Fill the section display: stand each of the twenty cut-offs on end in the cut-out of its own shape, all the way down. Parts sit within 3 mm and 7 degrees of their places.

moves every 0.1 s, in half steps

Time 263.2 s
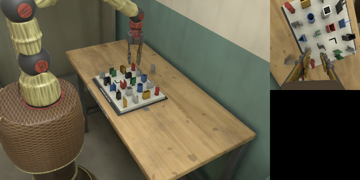C537 R507685562498600500402498480036e441561499

R612500564502526497500
R614508566502528497500
R611516563502526497500
R599524556501524498500
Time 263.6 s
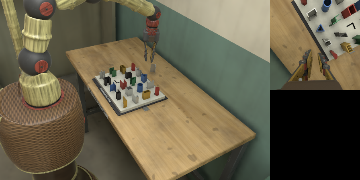C537 R532688576499600500400499500019e458572511

R579530545501520498500
R550532527502512497500
R523532513502506497500
R506516502
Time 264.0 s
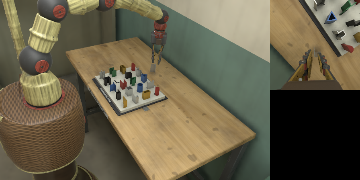C537 R542695582499600500400499508019e467582518

R498504499
hold
hold
hold
hold
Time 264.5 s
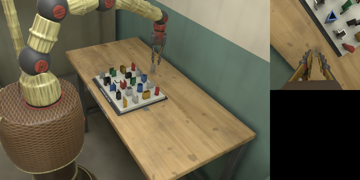C537 R542695582499600500400499508019e467583518

hold
R498494496
R499494494
hold
hold
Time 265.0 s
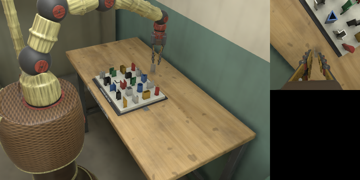C537 R542695582499600500400499508019e467583518

hold
R498514499500496500500
R500532500500494500500
R498548499
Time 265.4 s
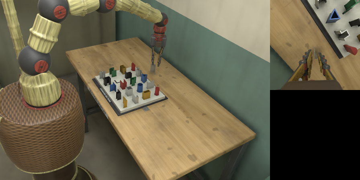C537 R542699582499600500400499505019e468585519

R500544497501498498489
R498534496
R498520496
R498508499
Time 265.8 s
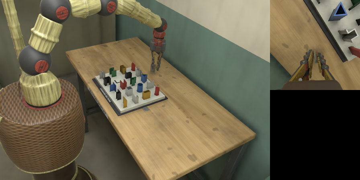C537 R542706582500600500400500505011e469588519

hold
Re505524507
R498496496500500500494
R498496496
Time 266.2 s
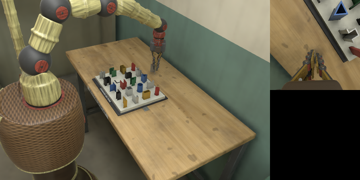C537 R542706582500600500400500505003e469589519

hold
hold
R500494497
R500486497
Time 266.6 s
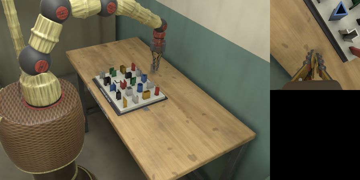C537 R542706582500600500400500505002e469589519

R498476496
R497460498
R497448498
R498444499
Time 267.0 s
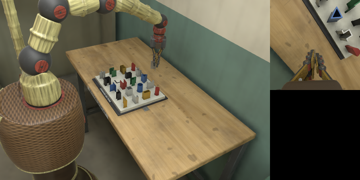C537 R542700582500600501400500505002e468586518

R498454496
R498474496
R500486497
hold
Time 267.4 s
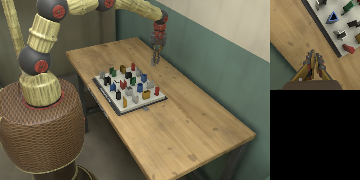C537 R542694582500600500400500505002e467583518

hold
hold
R492480494500490500500
R483462489500476500500
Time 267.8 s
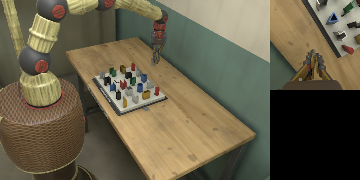C537 R542694582500600500400500503002e467582518

R471446482500454500500
R462446474500436500500
R454456471500424500500
R453468470499418502500
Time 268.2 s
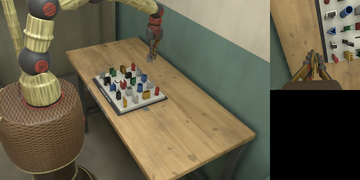C537 R534684577501600501410501457002e460573513

R453480470499418502500
R454486471499418502500
R451488471499418502500
R451490471499418502500
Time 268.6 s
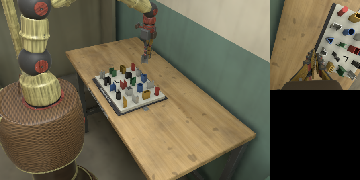C537 R524681572500600500447500415002e453566508

R453490470500418500500
R453494470500418500500
R451494471500418500500
R451496471499418502500
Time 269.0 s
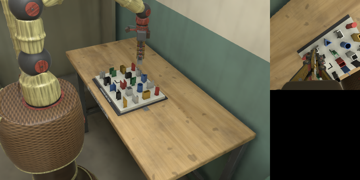C537 R515681566500600501501501400002e447561503

R451496471499416502500
R453496470499416502500
R453498470500418500500
R453496470500418500500
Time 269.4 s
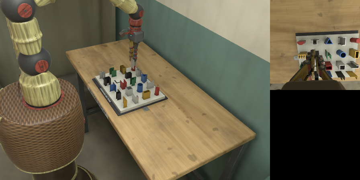C537 R506681561500600501555501417002e440557498

R453500470497418500500
R451500471497418500500
R451502471499418502500
R451502471500418500500
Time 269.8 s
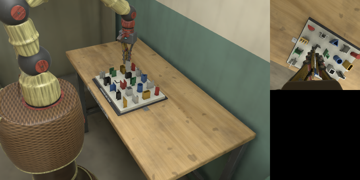C537 R496681556500600500591500460002e434554494

R453506470500418500500
R453510470499418502500
R453518470499418502500
R453528473499420502500
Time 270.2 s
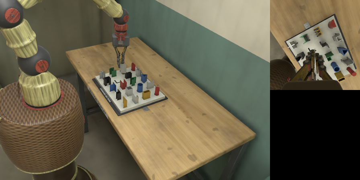C537 R487684550500600500599500515002e429551490

R457538473500428500500
R465542477499440502500
R478542485500462500500
R491540493
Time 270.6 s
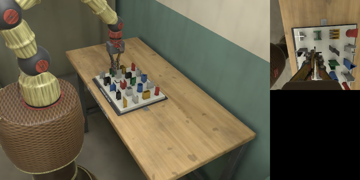C537 R481693547500600499587500549002e427553490

R497528498
R498514499
hold
hold
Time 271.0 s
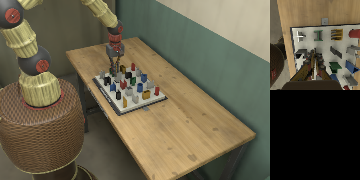C537 R481697547500600499587500549002e429554491

hold
hold
hold
R500500497502498501500
R500506497
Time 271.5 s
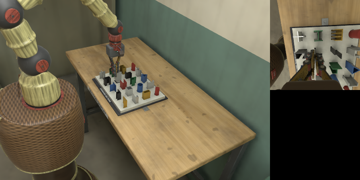C537 R481697547500600500587500549002e429554491

R500510497
R500514497
R500516497
R500518497
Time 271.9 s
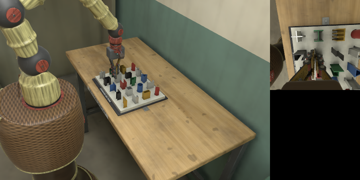C537 R481701547499600500587501549002e430556492

R500518497
R498518499
hold
R498502496
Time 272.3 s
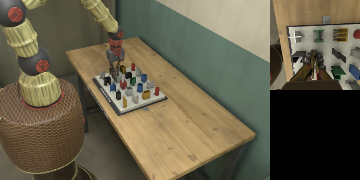C537 R481704547500600500587500549002e432558494

hold
hold
R500500497500500500510
R498500499500500500509
hold
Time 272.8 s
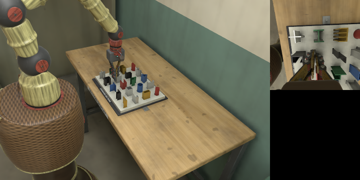C537 R481704547499600500587500549007e432558494

hold
hold
R498494496
R498482496
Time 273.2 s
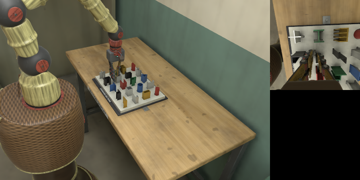C537 R481704547499600500587500549016e432558494

R500460497
R500428497
R500400497
R500386497
